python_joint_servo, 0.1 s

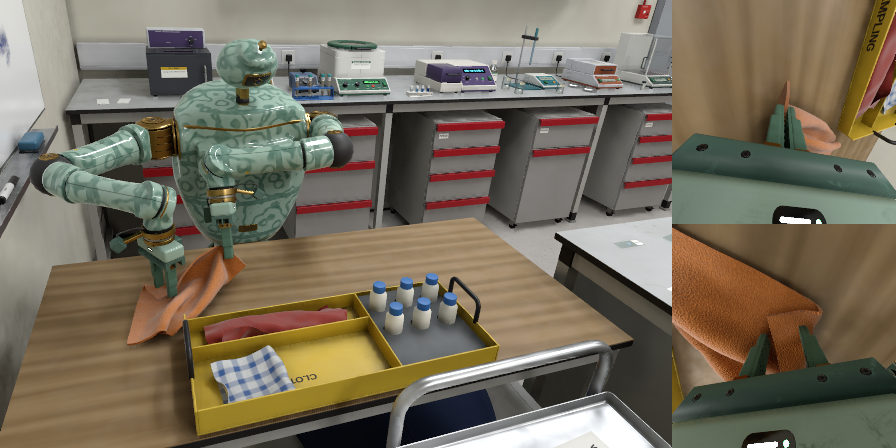R joints 105 52 -89 104 -126 109 78, 542 -263 824, -1 0 -100, -88 -48 1, 42. L joints 115 -7 -93 88 -139 107 138, 512 -114 870, 37 0 -93, 90 -24 36, 3. Torso joints 167. Base. Camera 1543 -262 1462, -83 34 -44, 35 93 5
right.servo_j([1.839, 0.910, -1.558, 1.808, -2.199, 1.905, 1.357])
right.gripper.move(0.042)
left.servo_j([2.000, -0.122, -1.627, 1.545, -2.418, 1.870, 2.414])
left.gripper.move(0.003)
torso.move(0.167)
base.move(0.000, 0.000, 0.000)

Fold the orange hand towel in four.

right.servo_j([1.832, 0.909, -1.558, 1.807, -2.201, 1.898, 1.360])
left.servo_j([2.000, -0.122, -1.627, 1.543, -2.416, 1.870, 2.413])
left.gripper.move(0.004)
